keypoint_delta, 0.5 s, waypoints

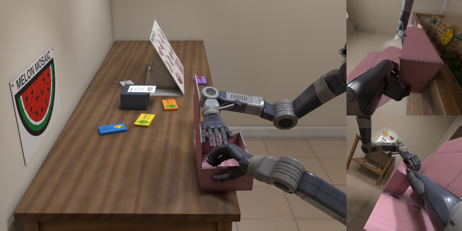R 158 679 1159, 10 85 -53, -6 -52 -85, 25, tips 51 107 72, 27 144 96, 4 150 106, -17 145 97, -41 125 81. L 120 624 958, -77 60 22, 2 37 -93, 33, tips 14 -25 124, 20 -74 125, 4 -74 125, -12 -70 122, -28 -72 110. Base. Camera 1464, 0 42 91, 100 1 0

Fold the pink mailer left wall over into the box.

R497512498508502506505499498t498498505i500499501m500503496r500500500l500499501 L499520528499488457499526434t503489498i500508499m500504500r500503500l500502500 B500500500
